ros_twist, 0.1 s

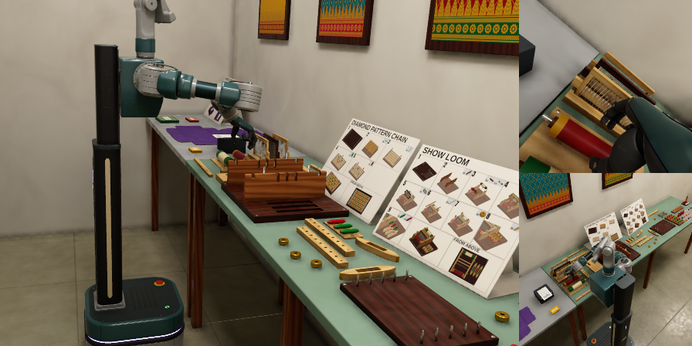R 473 56 880, 0 0 -100, 100 1 0, 52, tips 15 13 125, 24 80 125, 7 80 125, -10 40 66, -21 39 60. Base. Camera -194 -2113 1348, 32 92 -25, 95 -31 5

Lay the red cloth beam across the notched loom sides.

twist: {linear: {x: 0.002, y: -0.012, z: -0.012}, angular: {x: 0.00, y: 0.00, z: 0.00}}
gripper: {position: 0.051}
thumb: {thumb_x: 0.000, thumb_y: 0.000, thumb_z: 0.000}
index: {index_x: 0.000, index_y: 0.000, index_z: 0.000}
middle: {middle_x: 0.000, middle_y: 0.000, middle_z: 0.000}
ring: {ring_x: 0.000, ring_y: 0.000, ring_z: 0.000}
little: {little_x: 0.000, little_y: 0.000, little_z: 0.000}
cmd_vel: {linear: {x: 0.000, y: 0.000}, angular: {z: 0.00}}
